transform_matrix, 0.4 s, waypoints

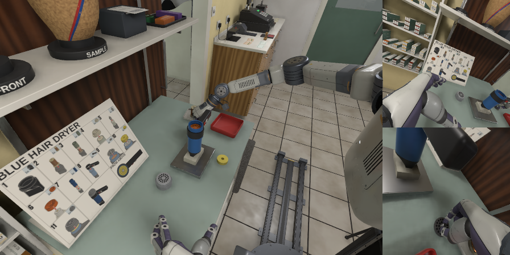R 661 -296 19, 0 0 -100, 77 64 0, 0, tips 15 37 124, 16 58 125, 7 45 62, -10 43 56, -22 42 51. L 449 275 233, 30 -82 -49, -94 -34 0, 96, tips 15 12 123, 21 -106 124, 4 -106 125, -13 -107 122, -28 -104 102. Base. Camera 364 458 688, 32 -70 -64, -90 -44 3
right matrix: -0.643 0.766 -0.004 0.661 0.766 0.643 0.003 -0.296 0.005 -0.001 -1.000 0.019; gripper: 0.000; thumb: 0.015 0.037 0.124; index: 0.016 0.058 0.125; middle: 0.007 0.045 0.062; ring: -0.010 0.043 0.056; little: -0.022 0.042 0.051
left matrix: 0.169 -0.940 0.296 0.449 -0.465 -0.341 -0.817 0.275 0.869 0.001 -0.495 0.233; gripper: 0.096; thumb: 0.015 0.012 0.123; index: 0.021 -0.106 0.124; middle: 0.004 -0.106 0.125; ring: -0.013 -0.107 0.122; little: -0.028 -0.104 0.102
base: 0.000 0.000 0.000

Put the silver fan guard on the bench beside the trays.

right matrix: -0.643 0.766 -0.005 0.661 0.766 0.643 0.002 -0.296 0.005 -0.002 -1.000 0.018; gripper: 0.008; thumb: 0.015 0.032 0.124; index: 0.015 0.063 0.125; ring: -0.010 0.044 0.056; little: -0.021 0.041 0.051
